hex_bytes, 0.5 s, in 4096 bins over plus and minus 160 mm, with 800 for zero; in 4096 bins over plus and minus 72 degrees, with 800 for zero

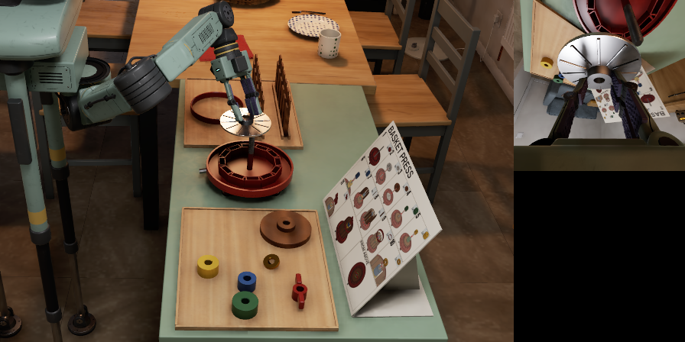R 35 925 1520, 36 82 -44, 78 0 63, 39. Base. Camera 1187, 4 59 81, 100 -7 0

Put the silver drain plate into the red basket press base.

988A8D7587417FA6E3CA0800800800
